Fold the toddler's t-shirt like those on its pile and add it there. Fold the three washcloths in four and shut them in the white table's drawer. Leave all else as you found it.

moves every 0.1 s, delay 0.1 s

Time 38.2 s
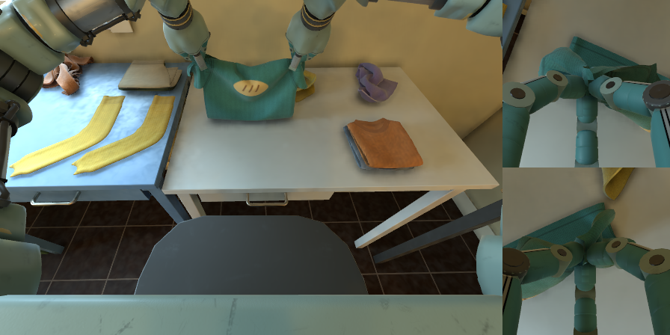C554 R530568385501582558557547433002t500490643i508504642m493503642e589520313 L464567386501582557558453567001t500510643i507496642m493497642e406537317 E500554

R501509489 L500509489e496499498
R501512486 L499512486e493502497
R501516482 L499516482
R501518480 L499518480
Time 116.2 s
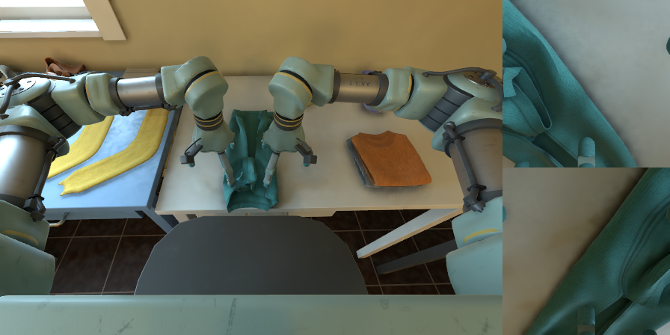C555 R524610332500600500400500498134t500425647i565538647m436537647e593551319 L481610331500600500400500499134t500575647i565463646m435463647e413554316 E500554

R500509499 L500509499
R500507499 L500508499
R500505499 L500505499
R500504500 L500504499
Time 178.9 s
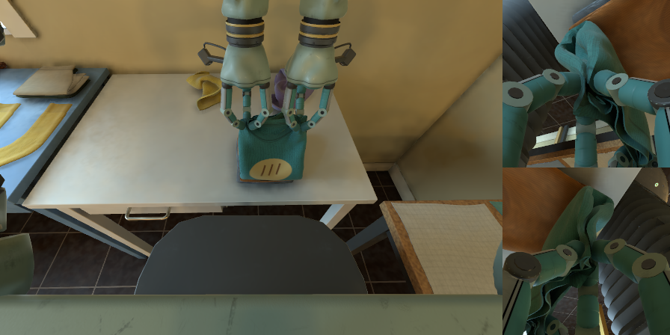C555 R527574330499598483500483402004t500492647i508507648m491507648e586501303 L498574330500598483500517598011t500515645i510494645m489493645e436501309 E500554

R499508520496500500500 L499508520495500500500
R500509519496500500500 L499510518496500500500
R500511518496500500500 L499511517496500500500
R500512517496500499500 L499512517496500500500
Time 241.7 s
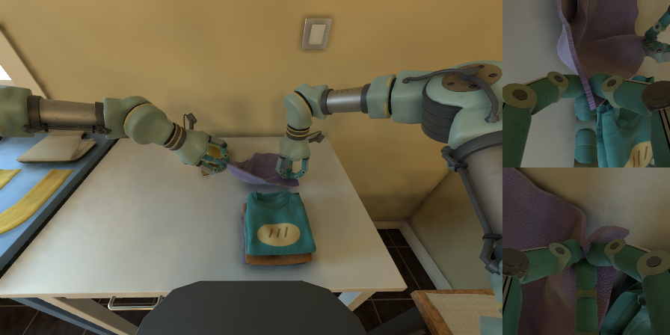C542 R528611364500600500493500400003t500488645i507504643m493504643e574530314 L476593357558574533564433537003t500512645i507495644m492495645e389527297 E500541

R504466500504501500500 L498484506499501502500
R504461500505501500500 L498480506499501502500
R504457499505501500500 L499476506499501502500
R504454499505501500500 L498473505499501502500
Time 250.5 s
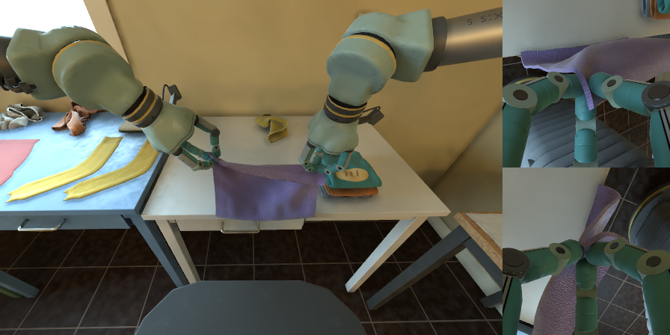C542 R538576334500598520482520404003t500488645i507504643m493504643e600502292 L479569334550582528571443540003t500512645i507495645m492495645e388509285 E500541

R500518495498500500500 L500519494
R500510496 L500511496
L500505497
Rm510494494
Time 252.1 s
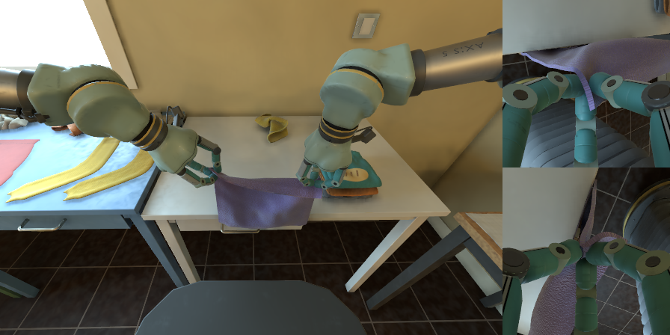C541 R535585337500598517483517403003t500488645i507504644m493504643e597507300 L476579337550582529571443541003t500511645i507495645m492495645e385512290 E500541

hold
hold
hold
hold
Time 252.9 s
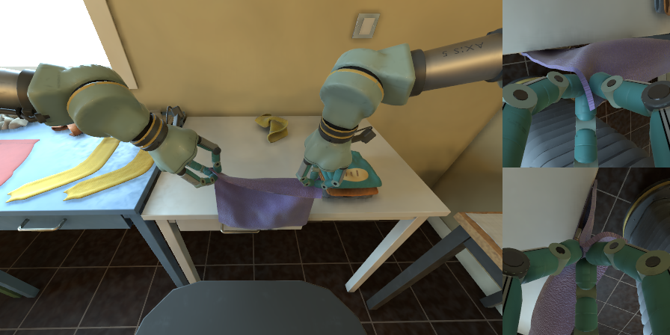C541 R535585337500598517483517403003t500488645i507504644m493504643e597507300 L476579337550582529571443541003t500511645i507495645m492495645e385512290 E500541

hold
hold
hold
R500499502 L500499501
R500500505499500500500 L500499504500500501500
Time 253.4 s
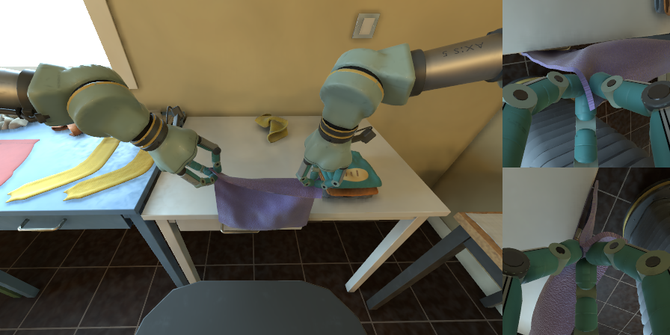C541 R535585337500598517483517403003t500488645i507504644m493504643e597507300 L476579337550582529571443541003t500511645i507495645m492495645e385512290 E500541

R499501509 L499500509
R499502512498500500500 L499501513499500501500
R498502515498500500500 L498502517499500501500
R498502517497500500500 L498502519499500502500
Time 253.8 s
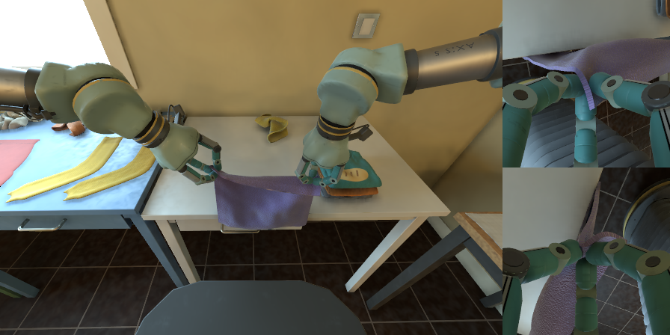C541 R534586340500599516483516403003t500488645i507504644m493504643e596508301 L475579339549582529571443542003t500511645i507495645m492495645e386512292 E500541

R498502519497500500500 L498502521
R498502520497500500500 L498502521500500502500
R498503520497500500500 L499502521500500502500
R499503519497500500500 L499503520499500502500
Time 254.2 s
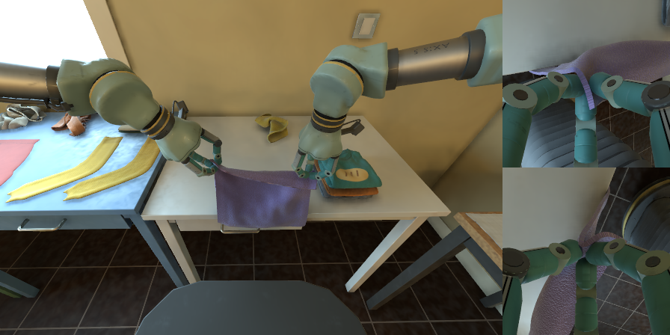C542 R536586342500599512483512402003t500488645i507504644m493504643e594509300 L476580343547584528572445542003t500511645i507495645m492495645e390513291 E500541

R500504519497500500500 L500504520
R500504518497500500500 L500505520499500501500
R500505519497500500500 L500506520500500501500
R500506518 L500506520500500501500
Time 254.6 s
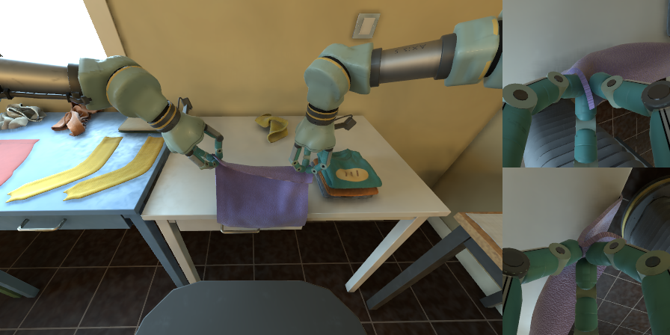C542 R535587350500600508483508402003t500488645i507504644m493504643e591511305 L477581351546585527573447543003t500511645i507495645m492495645e394515295 E500541

R500507518497500500500 L500507519500500501500
R500508518497500500500 L501508519500500501500
R501508518497500500500 L501509519500500502500
R501509517497500500500 L500509519
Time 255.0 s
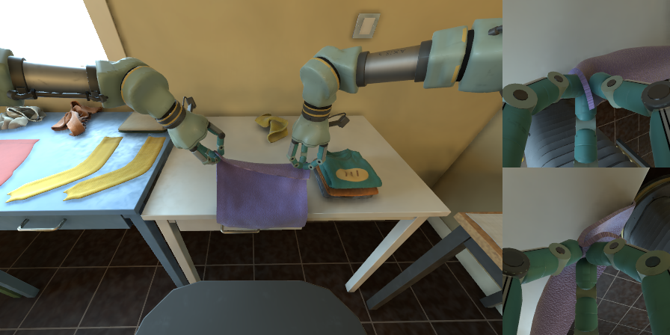C542 R535590355500600504483504402003t500488645i507504644m493504644e587514308 L476584357545586526574448543003t500511645i507495645m492495645e396518299 E500541

R501509516 L500510517499500501500
R500510515498500500500 L500511516
R500510514 L500513515
R500511513 L500513515
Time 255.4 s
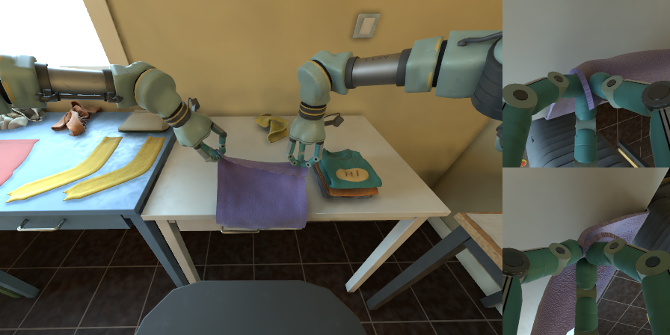C542 R535594362500600501483501401003t500488645i507504644m493504644e583518312 L476588364544586525575450544003t500511645i507495645m492495645e400521303 E500541

R501511512 L500514513
R500511510 L501512511
R500508508 L500510508e509507508
R500505505 L500506506e508504506
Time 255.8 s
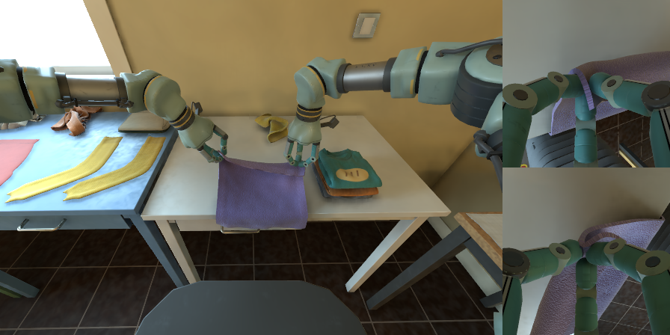C542 R535598366500600500483500401003t500488645i507504644m493504644e580522313 L476593369544586525575450544003t500511645i507495645m492495645e401525306 E500541

R501502502 L500503502e505503504
R501501500 L501500500
hold
L500499499
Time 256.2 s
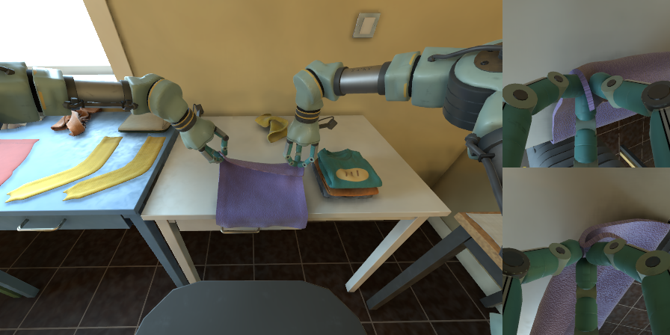C542 R535600368500600500483500401003t500488645i507504644m493504644e580523315 L476595371544586525575450544003t500511645i507495645m492495645e403525307 E500541

hold
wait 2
R500498500
R500498501 L500498499
R500498502 L500498500
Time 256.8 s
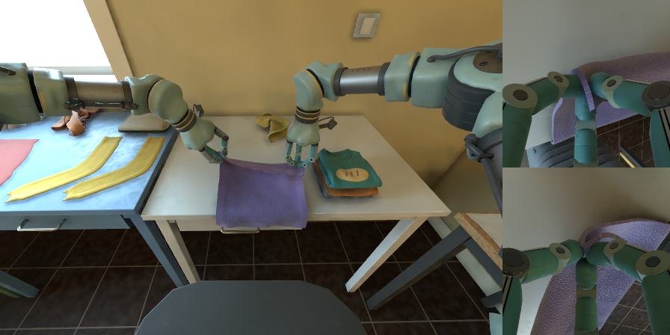C542 R535600369500600500483500401003t500488645i507504644m493504644e580523315 L476595371544586525575450544003t500511645i507495645m492495645e403525307 E500541

R500499503 L500499501
R500499505 L501499502500500501500
R501499506 L501499503
R501499507 L501498503
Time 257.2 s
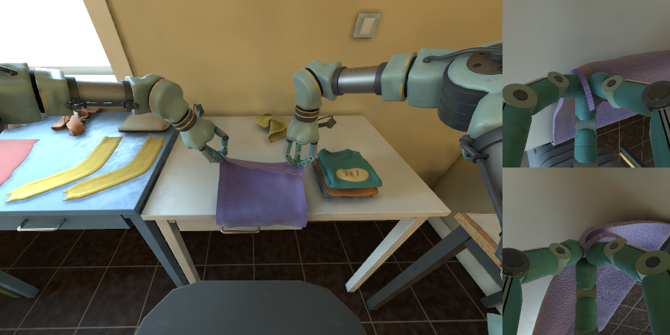C542 R535600370500600500483500401003t500488645i507504644m493504644e578524315 L476595372543587525575450544003t500511645i507495645m492495645e403526307 E500541

R501499507 L500499502
R500498506 L500498502
R500498505 L500498502
R500499504
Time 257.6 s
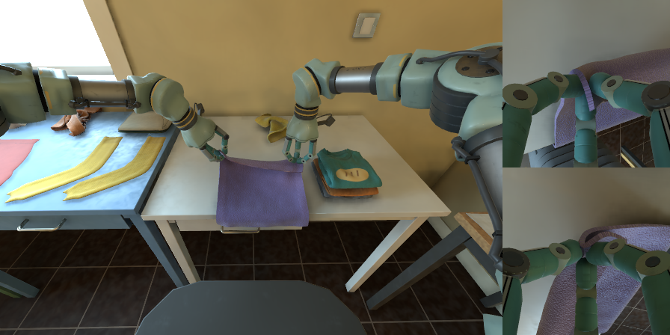C542 R535600373500600500483500401003t500488645i507504644m493504644e576525317 L476595374543587525575450544003t500511645i507495645m492495645e404526308 E500541

L501499500
R501499501
hold
hold
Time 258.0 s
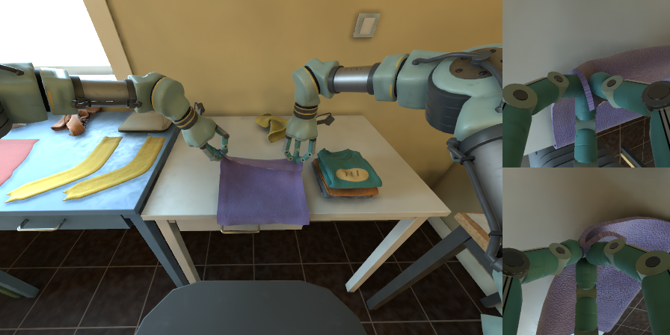C542 R535600374500600500483500401003t500488645i507504644m493504644e575526316 L476595373543587525575450544003t500511645i507495645m492495645e404526308 E500541

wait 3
L500498499
hold
R500499497 L500499497
R500501495 L500500494501499499500
R501503492 L500502490501499498500
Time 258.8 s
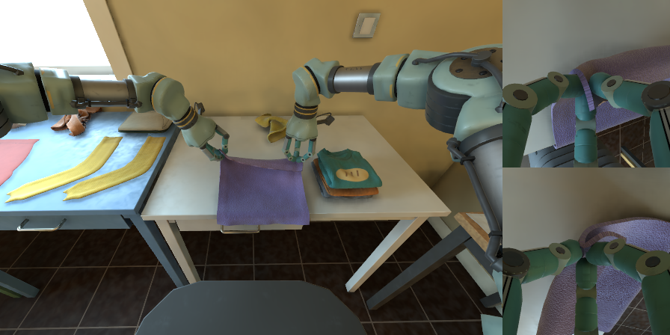C542 R535600374500600500483500401003t500488645i507504644m493504644e575526316 L476595373543587525575450544003t500511645i507495645m492495645e404526308 E500541

R501504490 L501504486502499498500
R501506487 L501505482502499497500
R501507485 L502506480502498497500
R501508484 L501507479502498496500
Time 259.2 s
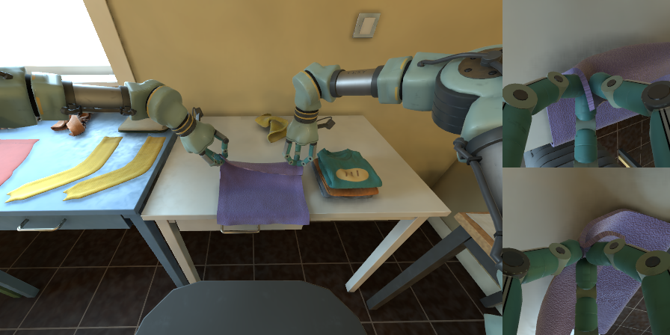C542 R535602370500600500483501401003t500488645i507504644m493504644e577526316 L476597369545585527573447543003t500511645i507495645m492495645e401526306 E500541

R501508484 L501508478502498497500
R501508484 L501509478502498496500
R502507484 L501509477502498496500
R502506484 L502508477503498495500
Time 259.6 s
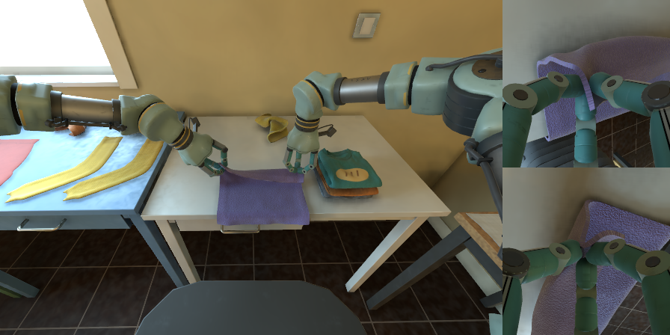C542 R536605365500600501483501401003t500488645i507504644m493504644e581526315 L477600362548582531569443544003t500512645i507495645m492495645e397526303 E500541

R501506484 L502508477503498496500e487512495
R501506484499500501500e505500498 L502508478503498496500
R501506484 L502510478503498496500
R501506485 L501510479503498495500
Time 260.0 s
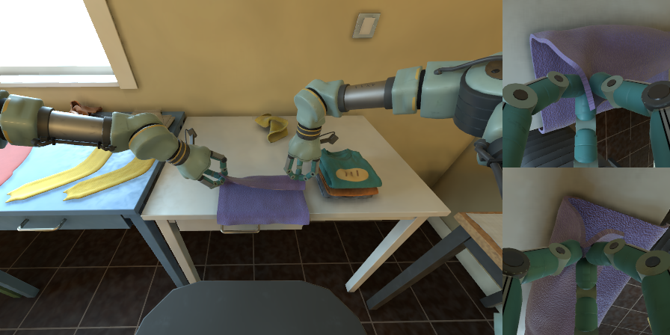C542 R536608361500600500483500401003t500488645i507504644m493504644e584526315 L478603356551579535565438544003t500512645i507495645m492495645e393528301 E500541

R501506485 L501510479503498495500
R502507486 L501510480503498495500
R502508486 L502511481503498496500t500493497
R501509486 L502512481503498496500
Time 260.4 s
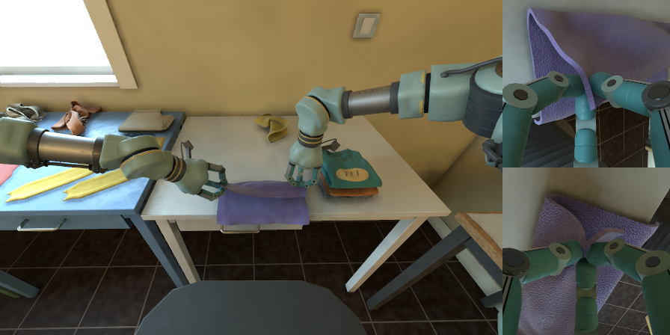C542 R536610356499600500483500401003t500488645i507504644m493504644e586525313 L478607348555574539561433543003t500512645i507496645m493495645e387535299 E500541

R501509486 L501513482503497496500
R501509487 L501513483503497496500
R501509487 L501513485503497496500m508505495
R501509489 L501512487503498496500
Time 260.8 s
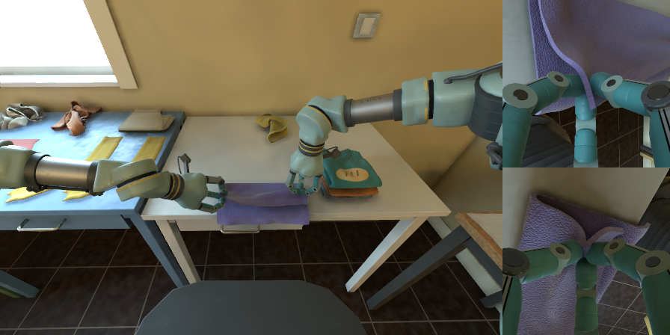C542 R537614351499600500483500401003t500488645i507504644m493504644e589527312 L478612343557570543556429542003t500512646i507496645m493495645e383545297 E500541

R502509491 L501512488503498496500
R502509492 L501512490503498497500
R501508493 L501511491502498498500
R501507494 L501510493502498498500
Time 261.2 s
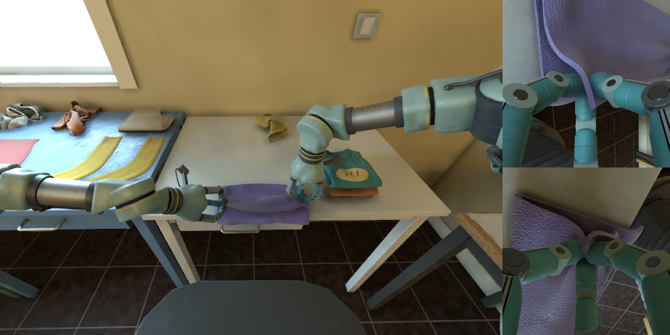C542 R537617349499600500483500401003t500488645i507504644m493504644e590528312 L478616339558566547552425541003t500512646i507496645m493495645e380554295 E500541

R501505495 L501508494501498498500e497520496
R501504496 L501506495501498499500e498521496
R500503497 L501504496501498499500
hold
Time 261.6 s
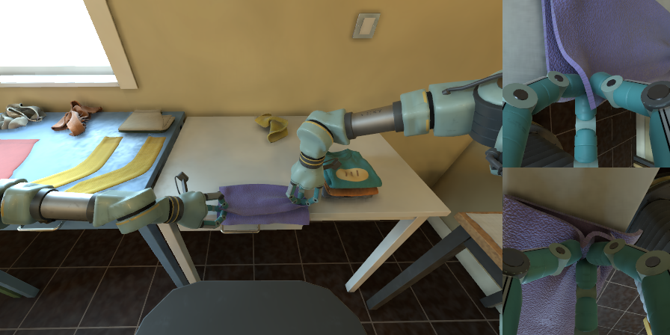C542 R537620347499600500483500401003t500488645i507504644m493504644e591529312 L479619337558565549550424542003t500512646i507496645m493495645e379561293 E500541

hold
L500499499
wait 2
Rt500510495i490494494 Lt500494497i493504496m507505496
Rt500504498i496498498m503498498 L501499499t500498498i498501498m502502498
R501500498t500497500i505503501m495503501 Lt500503500i505497501m495498500e500503500
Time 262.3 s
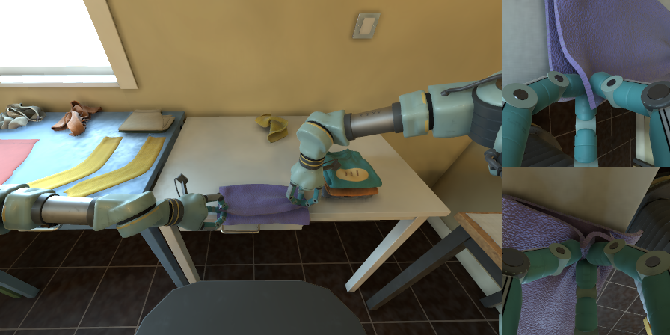C542 R537620347499600500483499401003t500488645i507504644m493504644e591530313 L478620337558564550549423542003t500512646i507496645m493495645e378564293 E500541

Rt500493502i509505503m491505503 Lt500506501i508495502m492496502
Rt500493502i510505503m490506504 Lt500506501i509495502m491495502
Ri510505503m490505503 Lt500504501i505497502m494497502
Rt500498500i508504502m492504502 Lm498499501
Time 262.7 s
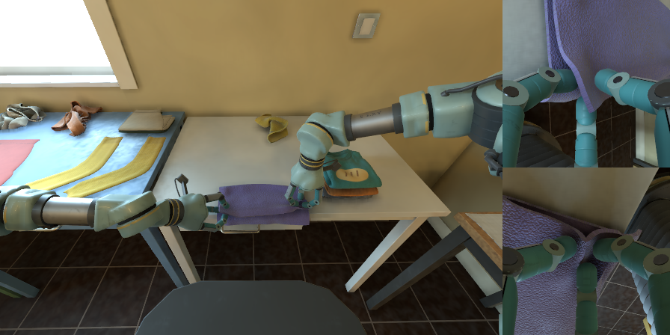C542 R539620347499600500483499402018t500482647i513508646m486508646e592529312 L480620337559564549549423541019t500518646i515491646m485492646e379564293 E500541

hold
Ri504502501
R500499498i503501501 Le500506499
Rt500503499i498498499m502499499
